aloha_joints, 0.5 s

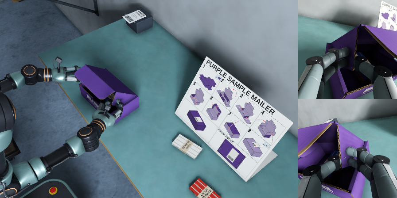R joints -19 -4 105 67 -31 28, 504 -107 119, 85 47 -23, 42 -88 -24, 0, tips 0 -11 146, 12 5 144, -12 7 146. L joints -21 -5 106 67 -29 28, 500 113 121, 87 -44 -23, -39 -89 24, 0, tips 0 11 146, 12 -5 145, -12 -7 146. Torso joints 851. Base. Camera 63 -839 1150, 42 49 -77, 76 -65 0
[-0.364, -0.085, 1.849, 1.172, -0.505, 0.487, 0.00, 0.000, 0.011, 0.146, 0.012, -0.005, 0.145, -0.012, -0.007, 0.146, -0.339, -0.078, 1.830, 1.174, -0.537, 0.485, 0.00, 0.000, -0.011, 0.146, 0.012, 0.005, 0.144, -0.012, 0.007, 0.146, 0.851, 0.000, 0.000, 0.000]

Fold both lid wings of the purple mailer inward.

[-0.357, -0.056, 1.737, 1.569, -0.485, -0.052, 0.00, 0.000, -0.017, 0.130, 0.012, 0.007, 0.140, -0.012, 0.013, 0.137, -0.334, -0.053, 1.716, 1.563, -0.511, -0.053, 0.00, 0.000, 0.017, 0.130, 0.012, -0.007, 0.140, -0.012, -0.012, 0.137, 0.851, 0.000, 0.000, 0.000]
